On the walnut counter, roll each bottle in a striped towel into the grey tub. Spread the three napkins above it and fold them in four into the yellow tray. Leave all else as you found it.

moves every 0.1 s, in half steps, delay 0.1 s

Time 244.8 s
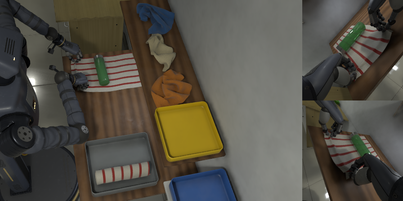C557 R450884510502600502566497575000t516543622i520557625m505557625r488553622l473555609e463842415 L437888557506600500400506507005t516460622i521441624m504437624r488441622l473439609e352787562

L492512501t499511503i500496502
Lt499508503m500500501r500501500l500501500
L489512502t500499500i500501500m500501500r500504500l499504500
Lt501490497i500506498m500504499r500504500
Lt501488495i500508497r500503500l500503500
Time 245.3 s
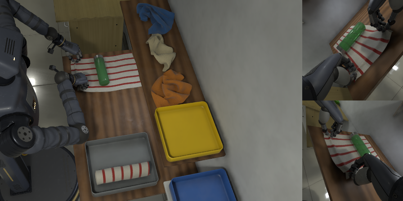C557 R450884510502600502566497575000t516543622i520557625m505557625r488553622l473555609e463842415 L437888557506600500400506507006t515460622i521440625m504438625r488441622l472439609e352787562

L493510502t502488496i500507498m500504499
L492510501t501490496i500507498m500504499
Ll500501500
L492512501t501490496i499508497m500503499r500501500l500501500
L492512501i499509497l500502500
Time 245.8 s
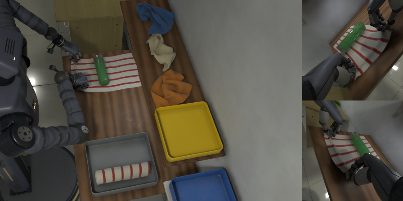C557 R450884510502600502566497575000t516543622i520557625m505557625r488553622l473555609e463842415 L436888558507600500400507507000t515453620i521442624m504443623r488443622l473442609e352787562

L489510502r500501500
Lm501502500r500501500
Lt502492497
L493512502r500501500
Li499510497m500503499
Lt502492496r500501500l500501500
hold
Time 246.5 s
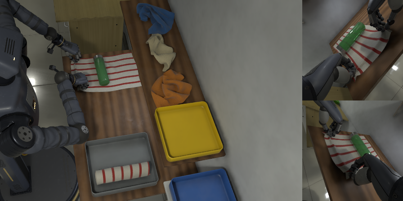C557 R450884510502600502566497575000t516543622i520557625m505557625r488553622l473555609e463842415 L436888557507600500400507507000t515452620i521442625m504443624r488445622l473443609e352786562

Lt502491496i500511497r500501500
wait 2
Lm500503499r500501500l500501500
Li499510496
R502500501 L493508502t502491496
R503498502 L495504504499500504500
R506494505 L502494504500500507500
R509490504 L509484504
